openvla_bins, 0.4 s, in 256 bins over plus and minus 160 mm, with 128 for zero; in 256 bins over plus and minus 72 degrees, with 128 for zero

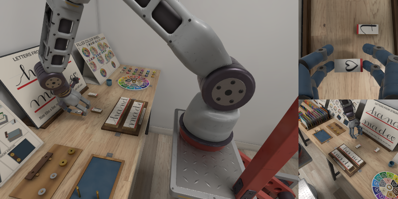R -336 43 725, -2 49 87, 98 18 -8, 52, tips 18 -34 147, 18 34 146, -18 35 147, -18 -35 147. Base. Camera 521, 9 -84 -54

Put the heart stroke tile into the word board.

195 106 162 126 127 129 106 128 128 128 128 128 128 128 127 128 128 128 128 128 128 128
